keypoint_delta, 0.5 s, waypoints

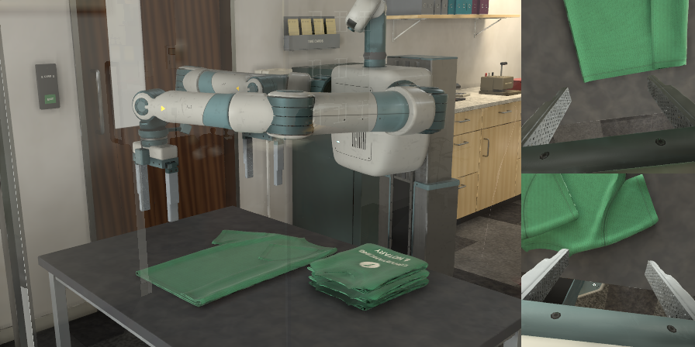R 0 427 1722, 0 100 0, -67 0 74, 115. L -257 429 1413, 0 100 0, 67 -1 -74, 116. Base. Camera 610, 0 23 97, 100 2 0

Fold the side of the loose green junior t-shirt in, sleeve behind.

R481499522498501500498499500 L485499520499501500499500501 B500500499
